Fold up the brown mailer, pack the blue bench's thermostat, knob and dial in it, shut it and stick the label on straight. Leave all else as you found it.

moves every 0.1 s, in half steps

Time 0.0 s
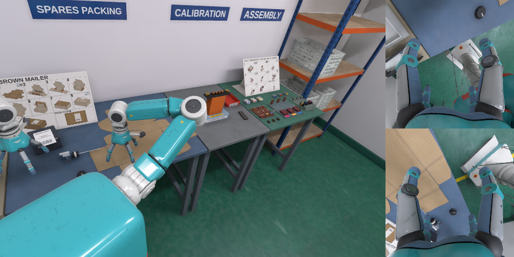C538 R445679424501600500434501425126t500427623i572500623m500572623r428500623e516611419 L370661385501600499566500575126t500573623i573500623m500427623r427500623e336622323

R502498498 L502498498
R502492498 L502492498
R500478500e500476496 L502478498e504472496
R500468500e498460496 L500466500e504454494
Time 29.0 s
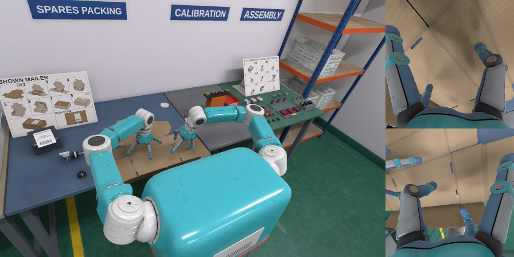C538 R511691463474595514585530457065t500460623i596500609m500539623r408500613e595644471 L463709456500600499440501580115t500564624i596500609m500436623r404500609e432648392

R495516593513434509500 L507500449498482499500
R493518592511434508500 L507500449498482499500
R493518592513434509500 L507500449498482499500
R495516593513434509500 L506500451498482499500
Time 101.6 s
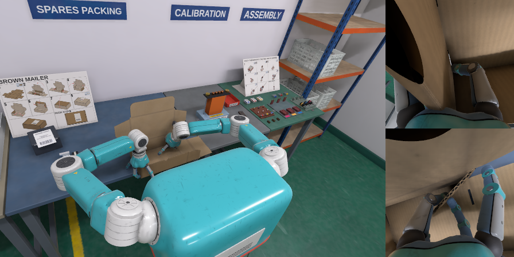C538 R495710474474588540576544452000t500491624i576500622m500501620r424500622e579658467 L465715422506599489544507590009t500511620i583500618m500489620r425500622e413657374

L501540498i495500503
L501542498i496500502
Rt500528479m500468465 Li498500501
R498498504500500500500 L498500504498500499500i497500502m500509496
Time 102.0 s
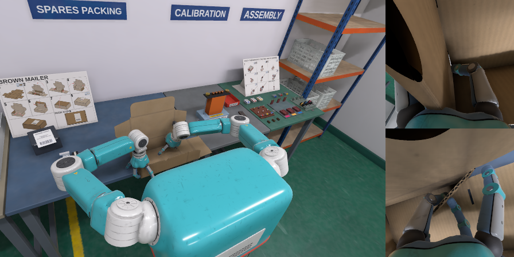C538 R495710474474588540576544452000t500491624i576500622m500501620r424500622e579658467 L465715422506599490543506590009t500511620i583500619m500488621r425500622e413657374

hold
Li497500502
R502496496 Lt500497498i499500500
Li500500499
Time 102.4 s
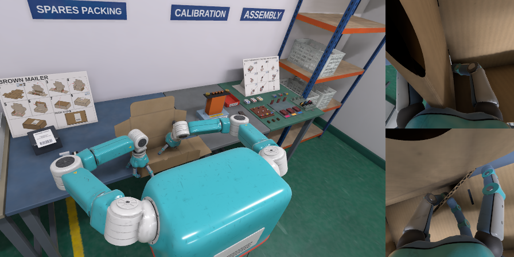C538 R495710475474588540576544452000t500491624i576500622m500501620r424500622e579658467 L464714422506599490543506590009t500512620i581500620m500489621r425500622e413657373

L503504499498500499500i499500500
L499504497496500503500t500498499m500504498
L497504494488500509500t500500501i502500500m500501500
L493504492483500514500t500502500i500500501m500498500
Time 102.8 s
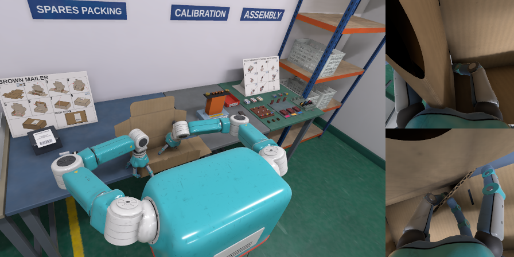C538 R495710475474588540576544452000t500491624i576500622m500501620r424500622e579658467 L464714422503599488543510590010t500513621i581500619m500490620r425500622e414656375

L491504491482500515500t500502500m500496501
L488506489481500517500t500499499m500498500
L488506489481502519500t500499499m500497500
L488510489482502515500t500508500i506500496m500487501r491500495
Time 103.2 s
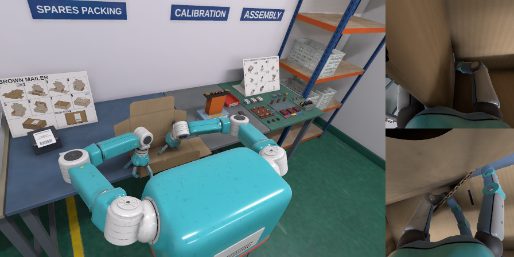C538 R494710474474588539576544452000t500490624i576500622m500501620r424500622e579658467 L463713421492597477542524588018t500518622i581500620m500487621r425500622e418654380

L492516489t500517501m500481502r489500494
L492522489491500504500t500519501i512500491r481500488
L493526492t500520502m500488501
L494528494494498499500t500521504i508500494r488500491
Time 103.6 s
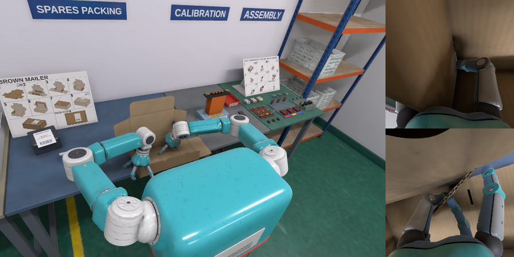C538 R495710474474588540576544452000t500490624i576500622m500501620r424500622e579658467 L462714420488596473542529586041t500524618i589500614m500470623r409500613e419654381

Lt500522505i506500495r489500489
Lt500524505i505500495r490500490
Lt500526506i504500496
Lt500528506i504500496r494500493
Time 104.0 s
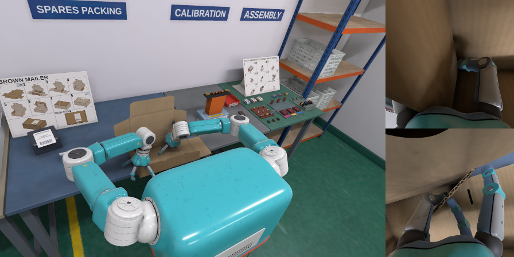C538 R495710474474588540576544452000t500490624i576500622m500501620r424500622e579658467 L462714420488596473542529586045t500525618i594500610m500467623r399500604e419654381

L493528496t500514506i502500498m500508501r503500504
L495530497t500510505m500511500r507500507
L495532497t500509505i500500501m500511500
L494534494t500510505m500513500r504500504
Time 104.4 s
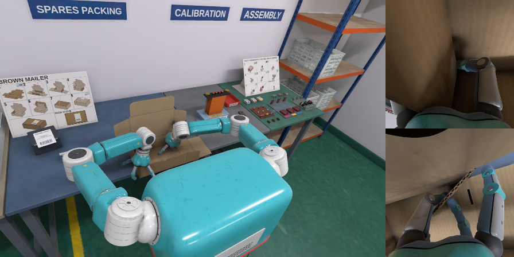C538 R495710474474588540576544452000t500490624i576500622m500501620r424500622e579658467 L462714420489596474542528586034t500523618i597500608m500475623r402500607e419654381

Lt500508505m500508500
L493534492t500505504i498500502m500504498r502500502
L493534492t500501502i495500504m500508494r505500504
Lt500497501i495500504m500513491r505500504
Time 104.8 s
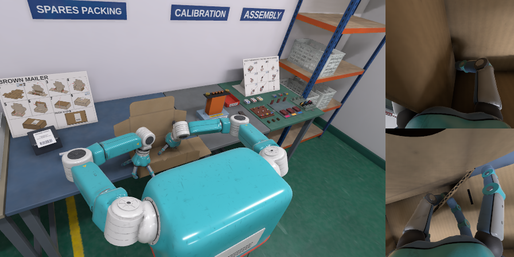C538 R495710474474588539576544452000t500490624i576500622m500501620r424500622e579658467 L463714421490596476542526587024t500521618i595500609m500484621r405500609e419655381

Li495500504r505500504
Lt500495501i495500504m500510496r505500504
Rt500528480m500467464 Li495500504r505500504
Lt500496500
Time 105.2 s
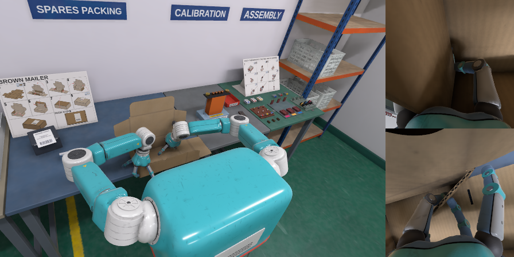C538 R495710474474588539576544452000t500490624i576500622m500501620r424500622e579658467 L462714421490597476542526587011t500517618i589500614m500493617r411500614e419655381

L498520492492498498500t500499500i499500501m500502499r501500500
L505500496498498492500t500498499i502500499r498500498
L509490500505502487500i501500499m500501499
L510486503516508484500t500500501i505500496m500497502r494500496
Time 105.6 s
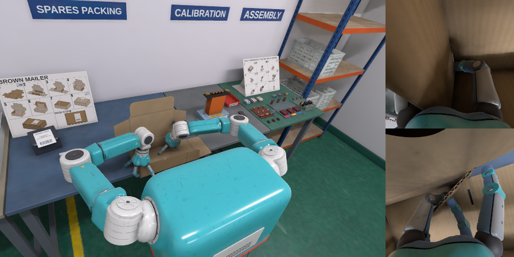C538 R494711475474588539576543452000t500490624i576500622m500501620r424500622e579658467 L464714421495598479543522587012t500517618i589500614m500492618r411500614e418655379

L504484505526512487500t500502505i505500496m500486507r494500496
L498484508529516493500t500503504i506500495m500495503r495500496
L498486508523512496500t500498500i500500499m500502499r501500501
L501492503510506499500t500501501i502500498m500496501r499500499
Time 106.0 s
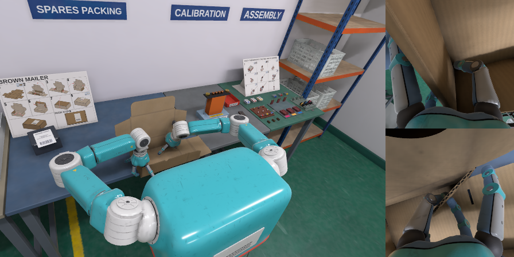C538 R495710475474588540576544452000t500490624i576500622m500501620r424500622e579658467 L464711423500600498553502585021t500519622i594500611m500485622r406500611e412654374

L500498500503502499500i503500497r497500497
Li502500498r497500497
Li502500498r497500497
Li502500498r498500498
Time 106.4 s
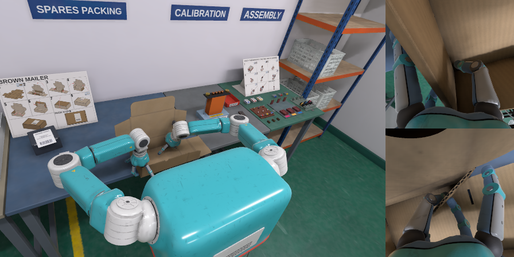C538 R495710475474588539576544452000t500490624i576500622m500501620r424500622e579658467 L464711423501600499554501584026t500520623i591500613m500480623r407500611e412654373

Li505500496r498500498
hold
Lr498500498
L502496496r498500498
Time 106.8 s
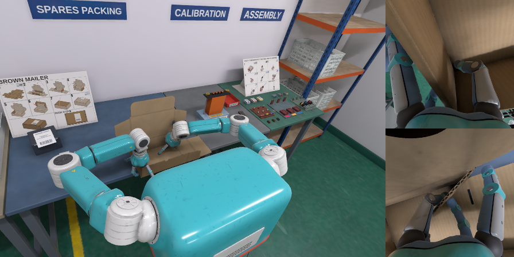C538 R495710475474588539576544452000t500490624i576500622m500501620r424500622e579658467 L464711423500600499554501584027t500520623i595500609m500480623r408500612e412654373

Lr498500498
Lr498500498
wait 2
L500462500505508503500
L500424504511514506500
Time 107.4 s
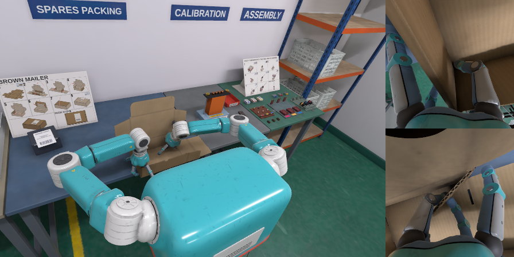C538 R495710475474588539576544452000t500490624i576500622m500501620r424500622e579658467 L464708423500600500556500583027t500520623i596500609m500480623r410500614e412652373

L501410507507506504500
L500416509502492501500
L494440515501464498500
L489466519501440498500
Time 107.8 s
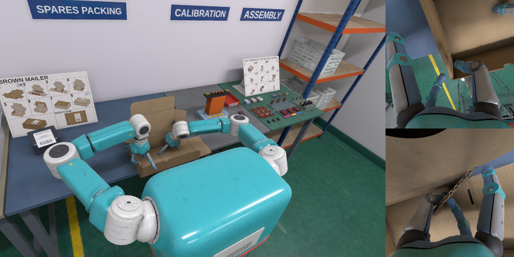C538 R495710475474588539576544452000t500490624i576500622m500501620r424500622e579658467 L463691426498600504548498588027t500520623i596500609m500480623r410500614e412643375

L488486523502428496500
L487496525502426496500
L488502523502428496500
Rt500528480m500467463 L488506523504428497500
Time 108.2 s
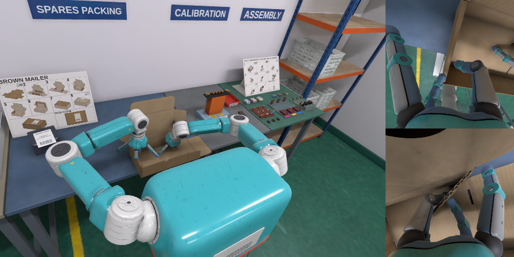C538 R495710475474588539576544452000t500490624i576500622m500501620r424500622e579658467 L460690432498600503495497600027t500520623i596500609m500480623r410500614e413643376

L490512518504430497500
L493518512502438496500
L496512507501462498500
L499504502501484498500
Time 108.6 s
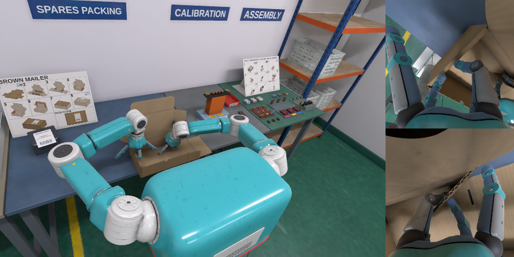C538 R495710475474588539576544452000t500490624i576500622m500501620r424500622e579658467 L458693435498600504454496588026t500520623i596500609m500481623r410500614e414645377

hold
hold
L499508497
L497516496
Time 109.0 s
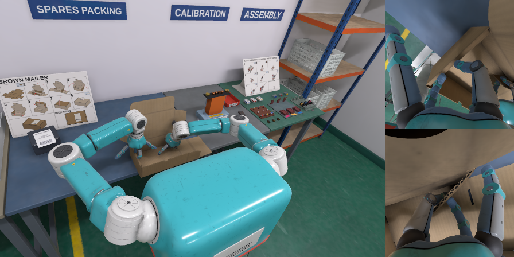C538 R495711475474588539576544452000t500490624i576500622m500501620r424500622e579658467 L458693435499600504451496587026t500520623i596500609m500481622r410500614e413646377

L497528496
L496538498m500497503
L495538497499502502500
L495536497
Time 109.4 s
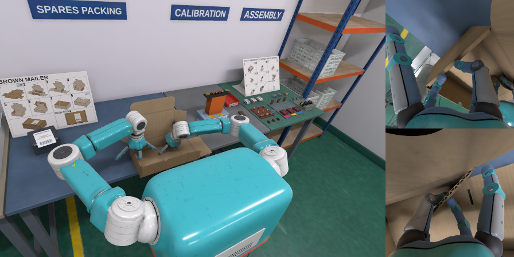C538 R495710475474588540576544452000t500490624i576500622m500501620r424500622e579658467 L458694435499600506452494587025t500520623i596500609m500482620r410500614e413646376

Lm500496505
Lt500499501
Lm500495506
hold
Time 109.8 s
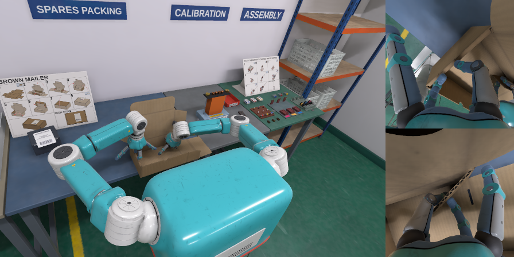C538 R495710475474588540576544452000t500490624i576500622m500501620r424500622e579658467 L458694435498600506452494587025t500520623i596500609m500482620r410500614e413646376

Lm500494507
hold
Lm500493507
L494538499t500498500m500491506
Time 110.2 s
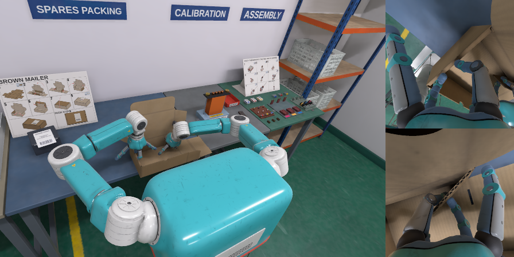C538 R495710475474588540576544452000t500490624i576500622m500501620r424500622e579658467 L459694434499600505452495587025t500521624i596500609m500483622r410500614e413646376

Lm500490507
Lt500497500
Lm500489507
Lm500488507
Rm500467462 Lt500497499m500487507
R496500500t500525483m500469466
Rt500512494m500483487 Lt500497499m500486507
Rt500499500m500501500 Lt500497499m500485507
Rt500498500m500502500 Lm500484507
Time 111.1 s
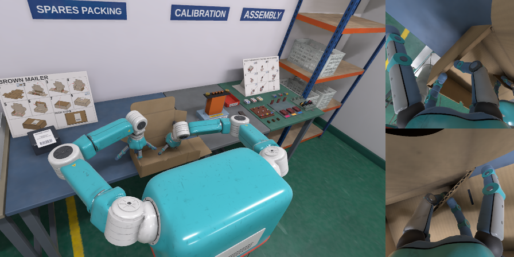C538 R495711475474588540576544452000t500489625i576500622m500501620r424500622e579658467 L459694434499600505452495588023t500519624i596500609m500483622r410500614e413646376

R497500501t500497499m500503500 Lt500498499m500483508
Rt500496499m500504500 Lm500482508
Rt500495499i508500496m500510501r492500496
Rt500497499i512500494m500512502r488500493 Lm500480508
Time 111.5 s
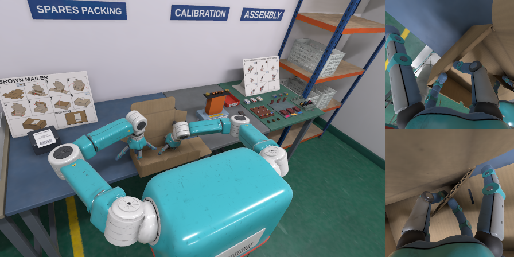C538 R495710474473588540576545452007t500485624i577500621m500506620r423500621e579658467 L459694434499600504452496588020t500518623i596500609m500484621r410500614e413646376

Ri512500493m500513503r486500492 Lt500501500
Rt500501500i511500493m500511503r489500493 Lm500479508
Rt500498500m500511502r490500493 Lm500478508
R508496498502492492500t500490500i506500495m500518500 L493534501t500501500
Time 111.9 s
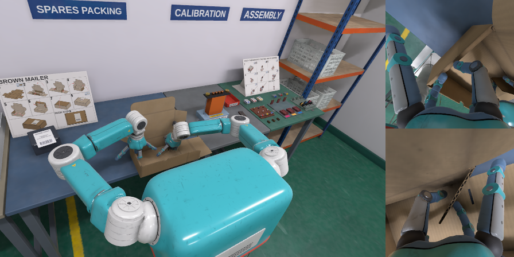C538 R495710474473588540576545452022t500484623i589500614m500519623r409500613e579658467 L459694434499600504452496588021t500518623i596500609m500484621r410500614e413646376

R523488492508484481500t500494500i503500497m500512500r495500496 L493528501t500501501m500477508
R530482491513478475500t500491500i503500497m500507500 L493526501m500477508
R531482494514476474500t500487500i504500497m500508500 L494526499m500477507
R524470490510484482500i504500497m500506500 Lm500477507
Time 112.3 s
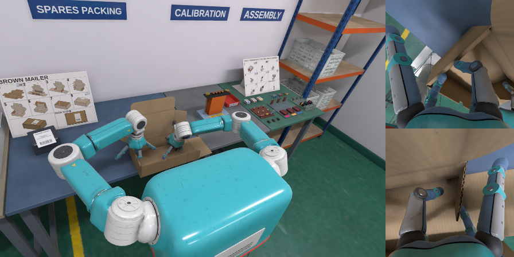C538 R501707472481588544588535468044t500473623i590500614m500531623r404500609e580653468 L458694435499600504452496588024t500520623i596500609m500482622r410500614e413646376

R515454481502494492500t500491500m500505500 Lt500501500m500476507
R512438470i503500497 L497508496t500503499m500473506
R512424461i503500497 L497484496499500502500t500501500m500474507
R533432468490516501500i503500497 L518478512500480500500t500509500m500466503
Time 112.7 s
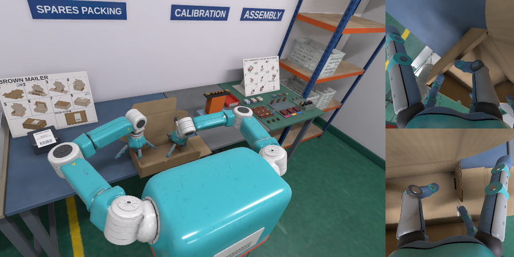C538 R504695466483588544590532471058t500465623i593500612m500536623r404500609e580646469 L458692435499600503451496587040t500521623i596500609m500468627r410500614e413645377

R561450481478540502500i502500498 L545484534499450497500t500516500m500474497
R581476489470552502500 L564490549497432496500t500524500m500490495
R592496491467554502500 L566494550497428496500m500501496
R597506489467554502500i502500498 L555510541499440497500m500506498
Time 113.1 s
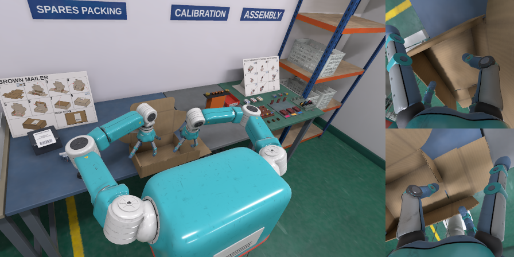C538 R521689463494595529573524436058t500464623i592500612m500536623r404500609e591645471 L470690444500600501418499557080t500542623i596500609m500449624r410500614e425644388

R598510487469554503500i502500498 L541532529499454497500m500505499
R598510487469554503500i502500498e602506489 L524554518499472497500
R597510489467554502500 L508570507
R597512489475542500500 L501580498
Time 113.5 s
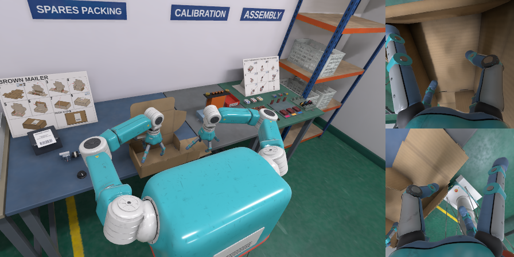C538 R543691460499600506540506408058t500464623i590500614m500536623r404500609e614646468 L475701449501600500407501537079t500546623i596500609m500453624r410500614e431650391

R595520488487524500500i504500497 L501580498
R569544494 L501562498
R537572504498502499500 L501538498
R509566521500498500500i503500497 L498524499
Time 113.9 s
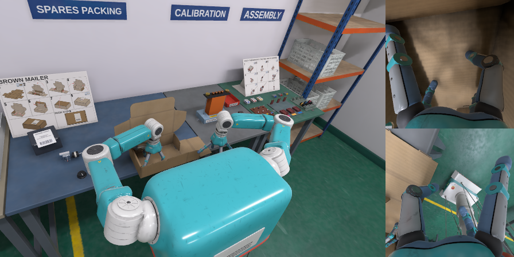C538 R558701459500600500529500404058t500464623i593500611m500536623r404500609e630649462 L476714449501600500407501537079t500546623i596500609m500453623r410500614e432657390

R495540538500496500500i503500497 L498526499
R478520552500492500500i503500497 L498528499
R465510560500488500500i502500498 L498528499
R450506559500486500500r499500499
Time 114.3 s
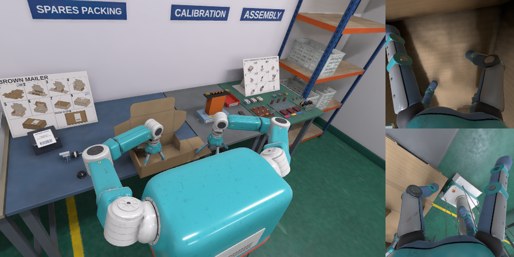C538 R554707469499600500535500406058t500464623i593500612m500536623r404500609e626652463 L476715449501600501407501537080t500546623i596500609m500453622r410500614e432657390

R436506550500484500500
R429508534500482500500i502500498
R425508521500480500500i502500498 Lm500501503
R426508505503476499500i502500498r497500497
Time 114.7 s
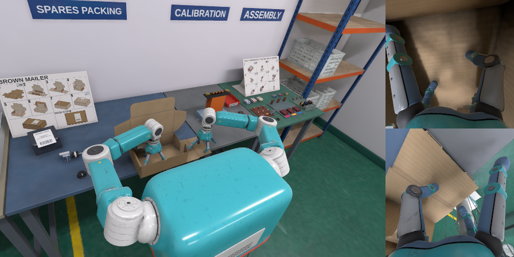C538 R539709476499600499548500412058t500464623i591500613m500536623r405500610e611656467 L476715449501600501407501537080t500546623i596500609m500453622r410500614e432657390

R430506491503474499500 Lt500500501
R441504479500474500500
R452502471500474500500
R465500467500476500500r497500496
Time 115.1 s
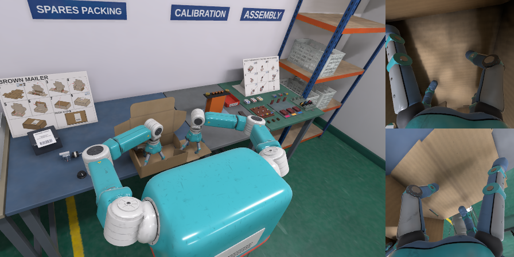C538 R526710472500600500565500424058t500464623i590500614m500536623r405500609e598658469 L476714449502600501407501537079t500546623i596500609m500454622r410500614e432657390

R477500467500480500500
R489500471500484500500
R496500473500488500500 Lm500501503
R500500484
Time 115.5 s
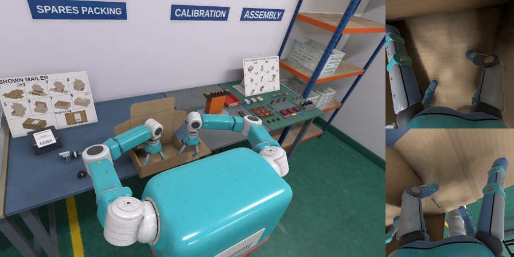C538 R523710465500600500574501432058t500464623i590500614m500536623r405500610e595658468 L476714449502600501407501537079t500546623i596500609m500454623r410500614e432657390

R498500499499498502500 Lt500500502
R503500531
R511500572498502499500r495500494
R530496587r495500494 Lt500500501m500500502
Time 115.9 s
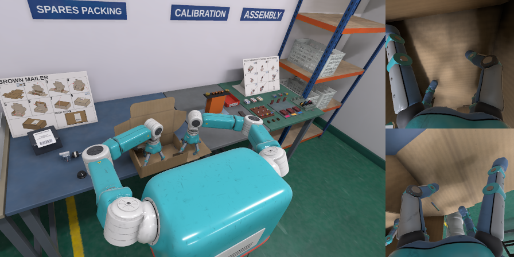C538 R524710472499600500574500432058t500464623i590500614m500536623r405500610e596657469 L476714449502600501407501537079t500546624i596500609m500454623r410500614e432657390

R555492575r496500496
R562486554502488501500r497500497
R552482535502474501500r498500498
R543488496498454504500 Lt500501500
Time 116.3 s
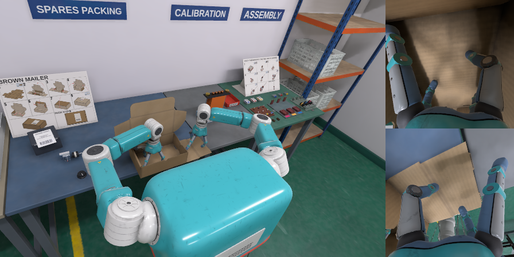C538 R535708483499600500577501437058t500464623i590500614m500536623r404500609e606654469 L476714449502600501407501537079t500546624i596500609m500454624r410500614e432657390

R541498454493436508500
R541504429492426510500r498500498
R539506424492424511500
R539506424492426511500 Lt500500499m500500501
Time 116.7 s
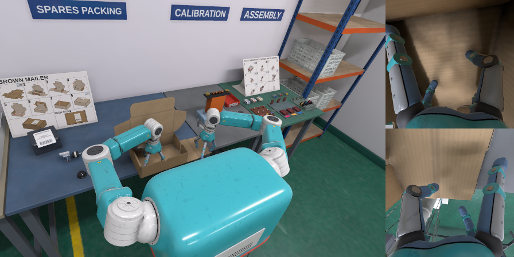C538 R545708470493600493599506488058t500464623i590500614m500536623r405500609e619653466 L476714449502600501407502537079t500546623i596500609m500454623r410500614e432657390

R538508425490426510500
R538508425490424510500
R539506424491424513500 Lt500500501
R538506425491426513500 Lm500500502
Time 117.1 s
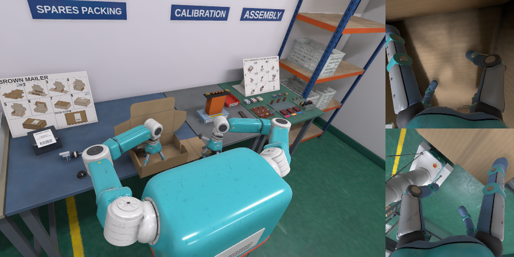C538 R554709452492598482589515543058t500464623i590500614m500536623r405500609e630653462 L476715449502600500407502538079t500546622i596500609m500454623r410500614e432657390

R538506427492428511500
R525504450493448508500
R511500481496478503500
R501500498498494499500 Lt500500501
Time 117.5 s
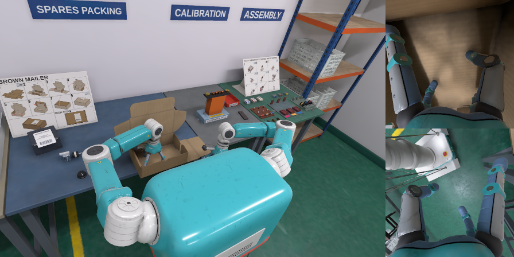C538 R559710441494597475566523571058t500464623i590500614m500536623r405500609e634653459 L476714449502600501407501538079t500546623i596500609m500454623r410500614e432657390

hold
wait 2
Lt500500501
hold
R499500506
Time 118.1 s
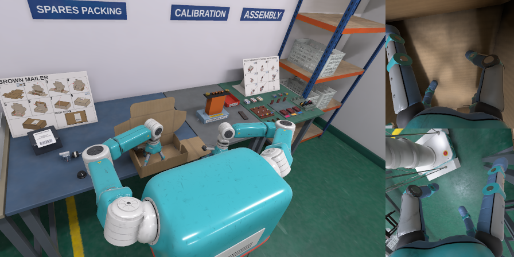C538 R559710441495597475566522572058t500464623i590500614m500536623r405500609e634653459 L476714449502600501407501537079t500546623i596500609m500454623r410500613e432657390

Lm500500503
Lt500500501
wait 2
Lm500499502
Re502516496
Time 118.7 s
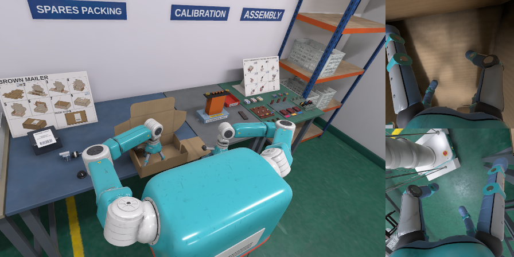C538 R559710441495597475566522572058t500464623i590500614m500536623r405500609e634653459 L476714449502600501407502538079t500546623i596500609m500454623r409500613e432657390

Re503538490
Re502550488
Re499552486
Re497550485
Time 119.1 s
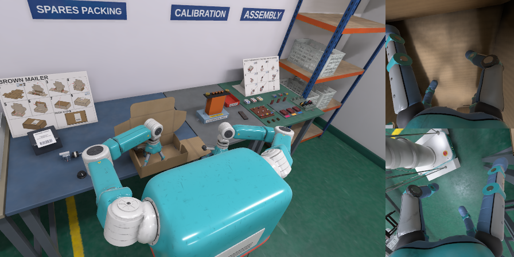C538 R559710441495597475566522572058t500464623i590500614m500536623r405500609e634662457 L476714449502600501407502537079t500546623i596500609m500454623r409500613e432657390

hold
hold
hold
R496524503507502504500
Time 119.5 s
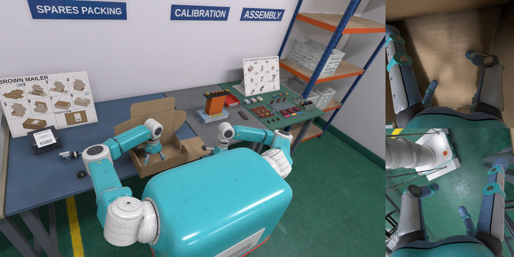C538 R559710441495597475566522572058t500464623i590500614m500536623r405500609e634666456 L476714449502600501407502537079t500546623i596500609m500454623r409500613e432657390

R496554503513502509500
R494580503522504514500
R484594509530506516500 Lm500499501
R461574529533506518500
